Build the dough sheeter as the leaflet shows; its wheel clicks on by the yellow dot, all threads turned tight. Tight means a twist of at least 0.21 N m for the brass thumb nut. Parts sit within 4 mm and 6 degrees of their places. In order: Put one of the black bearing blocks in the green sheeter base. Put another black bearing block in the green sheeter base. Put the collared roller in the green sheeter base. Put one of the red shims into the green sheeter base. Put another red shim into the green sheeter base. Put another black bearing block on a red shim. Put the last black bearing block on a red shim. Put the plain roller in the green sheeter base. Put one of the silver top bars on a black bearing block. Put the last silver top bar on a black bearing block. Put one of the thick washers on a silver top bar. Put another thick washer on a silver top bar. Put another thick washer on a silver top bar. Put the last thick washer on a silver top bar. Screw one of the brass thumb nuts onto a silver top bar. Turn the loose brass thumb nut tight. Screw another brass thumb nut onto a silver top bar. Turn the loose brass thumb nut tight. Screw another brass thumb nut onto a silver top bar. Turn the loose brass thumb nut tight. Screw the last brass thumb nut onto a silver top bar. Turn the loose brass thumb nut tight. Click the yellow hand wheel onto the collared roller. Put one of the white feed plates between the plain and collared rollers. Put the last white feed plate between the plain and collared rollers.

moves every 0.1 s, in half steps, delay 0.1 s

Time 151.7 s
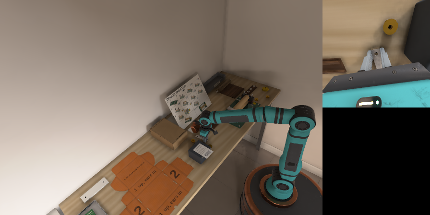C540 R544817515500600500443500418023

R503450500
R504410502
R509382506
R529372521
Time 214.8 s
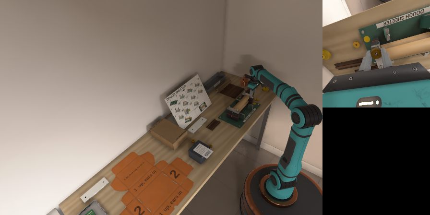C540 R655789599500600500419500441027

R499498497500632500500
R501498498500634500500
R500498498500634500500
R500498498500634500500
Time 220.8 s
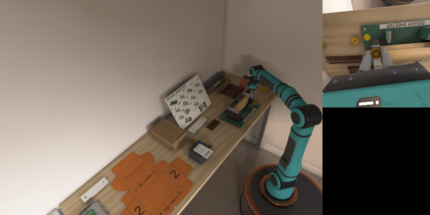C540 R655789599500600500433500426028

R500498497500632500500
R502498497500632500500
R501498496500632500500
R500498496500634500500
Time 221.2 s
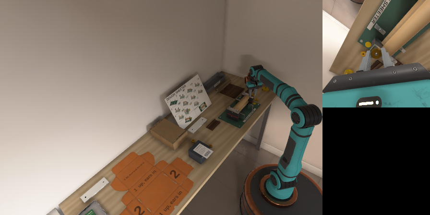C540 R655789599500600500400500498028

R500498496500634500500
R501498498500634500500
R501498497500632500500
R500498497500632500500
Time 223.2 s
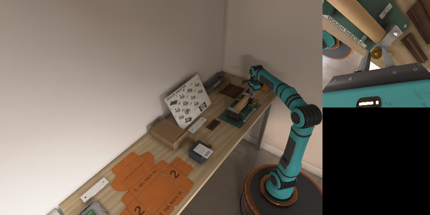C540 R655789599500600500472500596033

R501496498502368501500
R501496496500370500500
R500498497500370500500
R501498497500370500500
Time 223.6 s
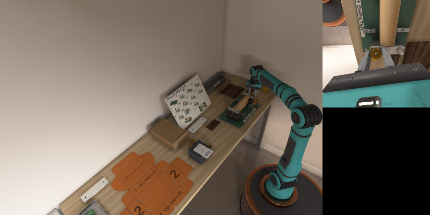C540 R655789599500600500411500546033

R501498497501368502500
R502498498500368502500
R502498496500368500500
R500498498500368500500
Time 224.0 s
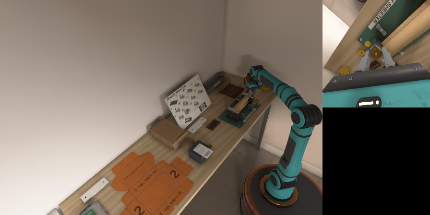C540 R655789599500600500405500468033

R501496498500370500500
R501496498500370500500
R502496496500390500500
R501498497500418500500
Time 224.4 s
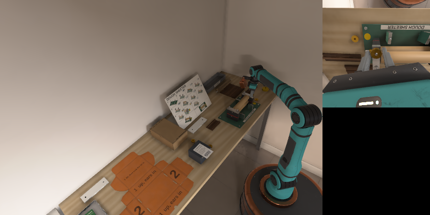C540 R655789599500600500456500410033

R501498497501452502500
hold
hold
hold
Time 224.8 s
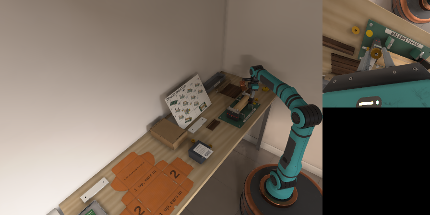C540 R655789599500600500484500401033

R502496498500538500486
R502496498500578500500
R502498498500606500500
R501498497500614500500
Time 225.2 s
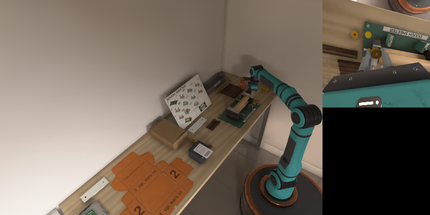C540 R655789599500600500458500409029

R501498497500614500500
R500498497500612500500
R500496497500594500500
R500496496500576500500
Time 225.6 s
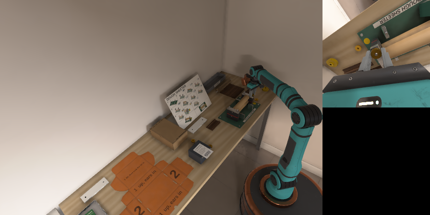C540 R655789599500600500410500457029

R501496496500562500500
R501496496500558500500
R501496496500558500500
R500496496500558500500
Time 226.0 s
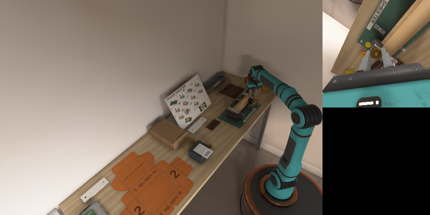C540 R655789599500600500400500495029

R500496496500556500500
R500496498500556500500
R502496498500556500500
R501496498500556500500
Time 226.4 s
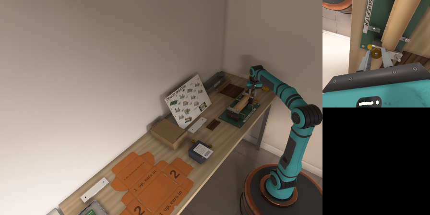C540 R655789599500600500405500530029

R501496497500556500500
R501496497500556500500
R501496497500556500500
R501496497500556500500
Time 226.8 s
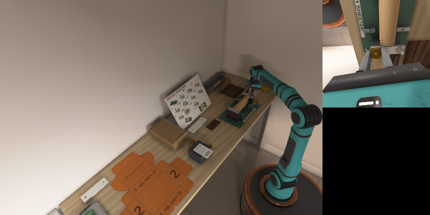C540 R655789599500600500420500560029

R500496497500556500500
R500496497500556500500
R500496497500556500500
R500496497500556500500
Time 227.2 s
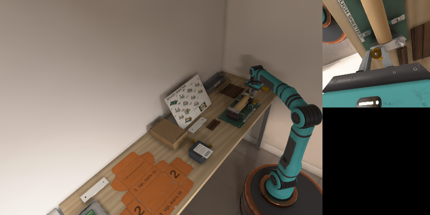C540 R655789599500600500445500584029

R499496497500558500500
R501496498500558500500
R501496498500556500500
R501496498500556500500
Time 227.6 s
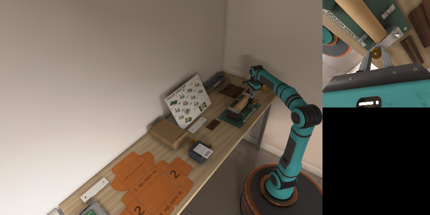C540 R655789599500600500478500597029

R500496498500556500500
R500496498500558500500
R500496498500558500500
R500496498500554500500
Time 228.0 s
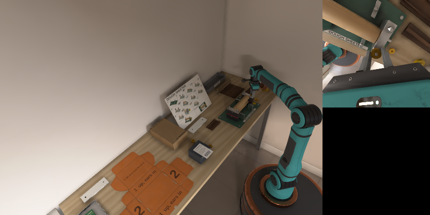C540 R655789599500600500512500599029

R500496498500544500500
R501496498500532500500
R501498497500490500500
hold
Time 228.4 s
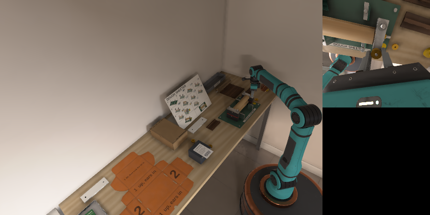C540 R655789599501600500535500594029

hold
hold
hold
R501498498500504500500
R501498498500512500500
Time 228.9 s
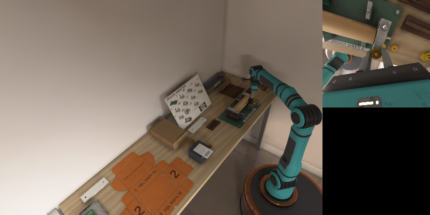C540 R655789599501600500527500596029

hold
hold
R501498497500504500500
hold
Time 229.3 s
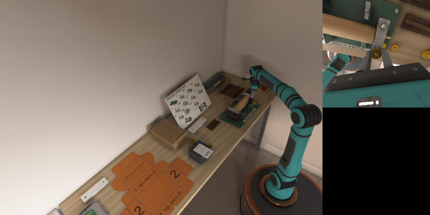C540 R655789599501600500531500595029

hold
R501498497500522500500
R501498497500540500500
R501498497500554500500
R501498497500558500500
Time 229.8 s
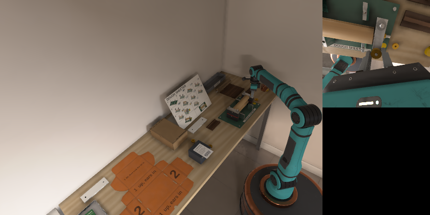C540 R655789599501600500541500591029

R501498497500558500500
R501496497500558500490
R500496497500558500500
R500496497500560500500
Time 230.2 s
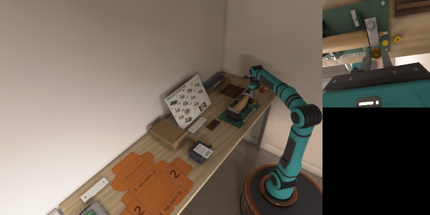C540 R655789599501600499569500572027

R501496498500560500500
R501498498500496500500
hold
hold
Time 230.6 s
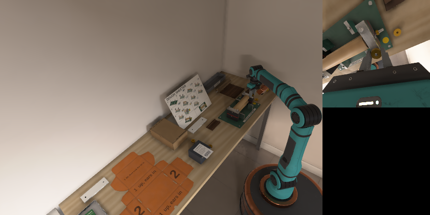C540 R655789599500600499586500551027

hold
hold
R501498496500504500500
R501498496500510500500
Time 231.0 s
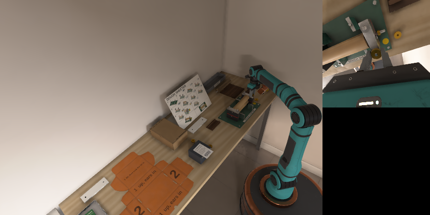C540 R655789599500600499580500559027

R501498496500512500500
hold
hold
hold
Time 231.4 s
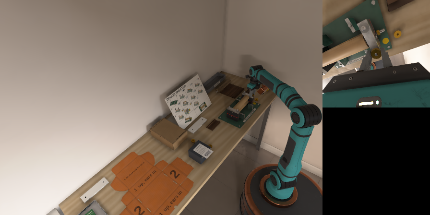C540 R655789599500600499582500557027

R501498498500504500510
R501498498500504500507
hold
hold
R501492496
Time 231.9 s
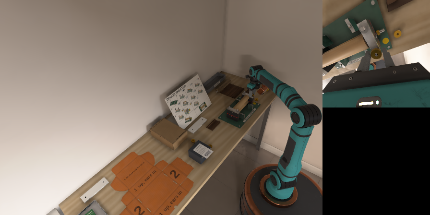C540 R655790599501600499583500556034

R501476496
R503458499500496500500
R513452509502476501500
R527458518502448501507
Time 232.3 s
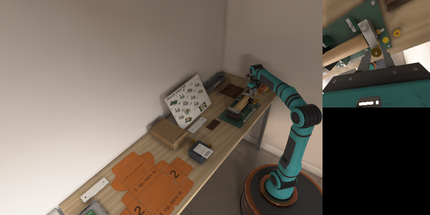C540 R655787599501600499583500556034

R536478526502418501500
R537494527500402500500
R531504523500410500500
R524506515500428500500
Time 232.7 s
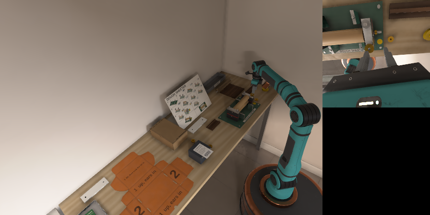C540 R660782603500600499554500584041

R514504507500448500500
R511502503500460500500
R509502504500468500500
R509502504502470500500
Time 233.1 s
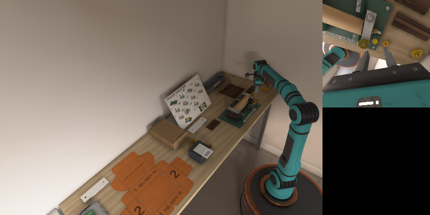C540 R663783606500600499519501598041

R509504505502466500500
R511504505500458500500
R516508509500436502500
R522514513500412502500
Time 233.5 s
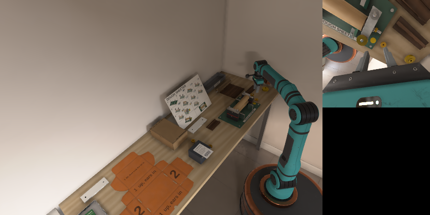C540 R665784607500600499497501600041

R524522515502390502500
R523526515502378501500
R523530513502374501500
R521532513500374500500
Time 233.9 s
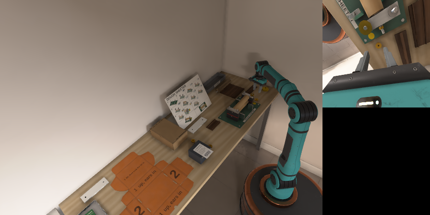C540 R668788610500600499441500581041

R519538512500374500500
R516546511500374500500
R515560507501386502500
R513570506502404502500
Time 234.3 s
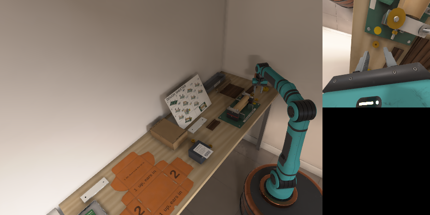C540 R672795613500600499401500517041

R508570502502438500500
R504562499
R503538497500492500500
R502516499
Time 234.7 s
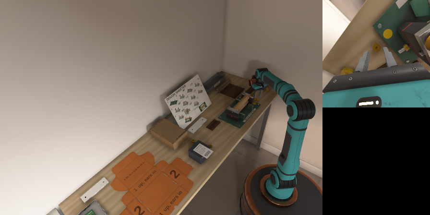C540 R673807614500600499404500472041

R501502498
hold
hold
R499508498502502501500
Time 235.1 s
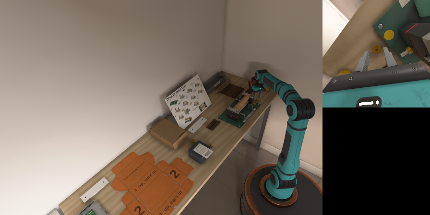C540 R673810614500600499404500472041

R498520499502504501500
R498530499502504501500
R500530500
R501522498
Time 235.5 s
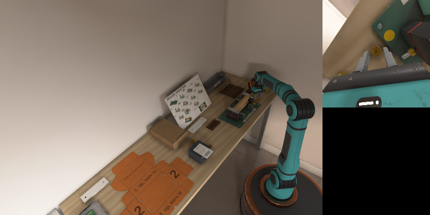C540 R673814614500600500403500474041

R501514498
R501506498
hold
hold
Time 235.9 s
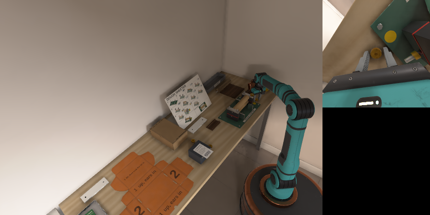C540 R673817614500600500403500474041

R501498498500500500482
hold
hold
hold
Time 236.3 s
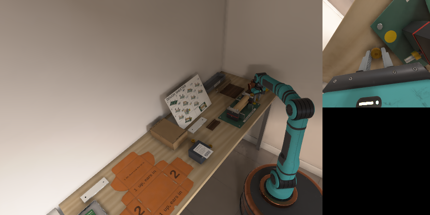C540 R673817614500600500403500474029

hold
R501496498500500500493
R501496498500500500504
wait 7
R501478496
R501456496
R501420498502490501500
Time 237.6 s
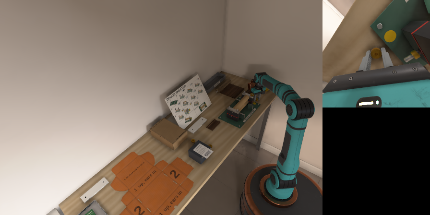C540 R673815614500600500403500474029

R499398498502474501500
R492394498500440500500
R487408496500408500500
R480426496500386500500
